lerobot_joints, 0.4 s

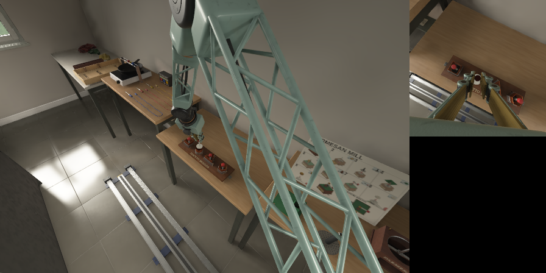R joints -38 50 105 -59 21 -75, 759 447 154, 38 -9 -92, -20 -98 2, 18. Torso joints 159. Base. Head 14 45. Camera 60 231 889, 69 18 -70, 25 -97 0
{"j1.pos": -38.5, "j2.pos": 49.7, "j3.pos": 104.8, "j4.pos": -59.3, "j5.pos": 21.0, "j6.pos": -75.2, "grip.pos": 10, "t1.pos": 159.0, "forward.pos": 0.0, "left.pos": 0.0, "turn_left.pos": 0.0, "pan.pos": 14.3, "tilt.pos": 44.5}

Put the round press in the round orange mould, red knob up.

{"j1.pos": -38.3, "j2.pos": 51.2, "j3.pos": 104.6, "j4.pos": -65.8, "j5.pos": 19.3, "j6.pos": -69.4, "grip.pos": 7, "t1.pos": 159.1, "forward.pos": 0.1, "left.pos": 0.0, "turn_left.pos": 0.0, "pan.pos": 14.4, "tilt.pos": 44.5}
